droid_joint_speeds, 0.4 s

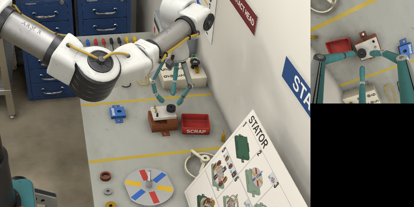R joints 60 35 -61 78 -117 94 93, 585 -165 97, 0 0 -100, -54 84 0, 43, tips 0 -28 200, 24 14 200, -24 14 200. Torso joints 448. Base. Camera 165 -1340 1018, 24 76 -60, 96 -27 4

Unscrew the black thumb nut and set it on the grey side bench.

[-0.17, -0.05, 0.19, -0.03, -0.16, 0.03, 1.68, 0.75, 0.000, 0.000, 0.000, 0.000, 0.000, 0.000, 0.000, 0.000, 0.000, 0.000, 0.000, 0.000, 0.000]
